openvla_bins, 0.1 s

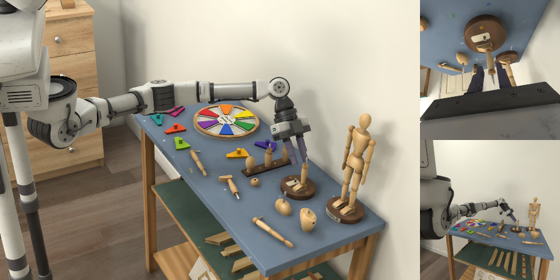R 271 58 1594, 28 96 -7, 88 -23 42, 28. Base. Camera 993, 4 -85 -53

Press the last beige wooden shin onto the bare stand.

124 124 128 138 128 131 65 128 128 128
